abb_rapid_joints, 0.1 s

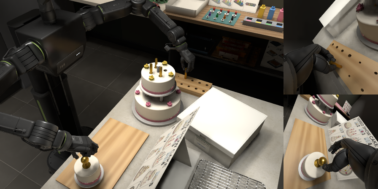R joints 118 77 -122 92 123 -58 -48, 501 -382 1058, 0 0 -100, 61 79 -1, 44, tips 13 11 104, 20 67 105, 5 68 105, -8 34 56, -18 32 50. L joints 105 58 -123 83 94 -34 9, 613 349 990, 0 0 -100, -96 27 0, 8, tips 13 -27 104, 20 -47 105, 6 -49 105, -8 -34 56, -18 -33 50. Torso joints 769. Base. Camera 949 -733 1811, -37 64 -67, 88 48 -2
T_ROB_R: MoveAbsJ [118.0,76.9,-122.3,92.0,122.6,-57.8,-48.4], vmax, fine, tool0;
T_ROB_R: g_MoveTo 43.5;
T_ROB_R: Set_thumb [12.7,11.4,104.4];
T_ROB_R: Set_index [19.6,67.5,105.1];
T_ROB_R: Set_middle [5.2,67.6,104.8];
T_ROB_R: Set_ring [-8.3,33.8,55.6];
T_ROB_R: Set_little [-17.9,32.4,49.8];
T_ROB_L: MoveAbsJ [104.6,58.2,-123.1,83.1,94.3,-33.6,9.3], vmax, fine, tool0;
T_ROB_L: g_MoveTo 7.9;
T_ROB_L: Set_thumb [12.6,-27.5,104.2];
T_ROB_L: Set_index [19.8,-47.2,105.4];
T_ROB_L: Set_middle [5.8,-48.7,105.1];
T_ROB_L: Set_ring [-8.1,-33.7,55.6];
T_ROB_L: Set_little [-17.6,-32.9,49.7];
Set_torso [768.9];
Set_base [0.0,0.0,0.0];

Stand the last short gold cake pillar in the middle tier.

T_ROB_R: Set_thumb [12.9,11.5,104.4];
T_ROB_R: Set_middle [5.2,67.8,104.8];
T_ROB_R: Set_ring [-8.4,33.9,55.7];
T_ROB_R: Set_little [-17.7,32.3,49.7];
T_ROB_L: g_MoveTo 5.0;
T_ROB_L: Set_thumb [12.6,-28.6,104.2];
T_ROB_L: Set_index [19.8,-44.2,105.4];
T_ROB_L: Set_middle [5.7,-48.1,104.8];
T_ROB_L: Set_little [-17.4,-33.0,49.8];
Set_base [0.1,0.1,0.0];
